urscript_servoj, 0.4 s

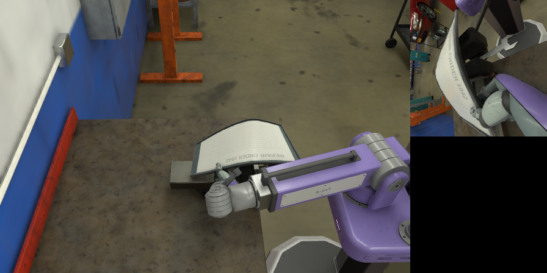R joints -15 89 15 128 108 58, 513 -71 182, 31 -94 -13, -61 -10 -79, 0, tips 16 38 122, 23 53 121, 5 50 122, -8 28 65, -17 31 56. Torso joints 696. Camera 564 708 1165, 0 -68 -73, -100 1 -1
servoj([-0.2693, 1.5528, 0.015, 2.2300, 1.8909, 1.0049])
rq_move(255)
set_thumb([0.016, 0.038, 0.122])
set_index([0.023, 0.053, 0.121])
set_middle([0.005, 0.050, 0.122])
set_ring([-0.008, 0.028, 0.065])
set_little([-0.017, 0.031, 0.056])
set_torso([0.696])

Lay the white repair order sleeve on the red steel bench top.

servoj([-0.2084, 1.6500, 0.024, 2.1865, 1.8888, 0.8733])
set_thumb([0.017, 0.070, 0.104])
set_index([0.020, 0.038, 0.114])
set_middle([0.004, 0.036, 0.113])
set_ring([-0.008, 0.029, 0.063])
set_little([-0.016, 0.031, 0.057])
